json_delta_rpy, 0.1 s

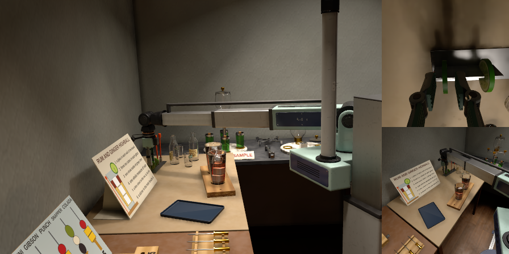R 684 716 57, 0 0 -100, 88 -47 0, 26. Base. Camera -1237 1023 614, 95 -26 -20, -28 -96 -6

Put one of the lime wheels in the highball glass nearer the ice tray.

{"arm": {"grip": 0.07}}
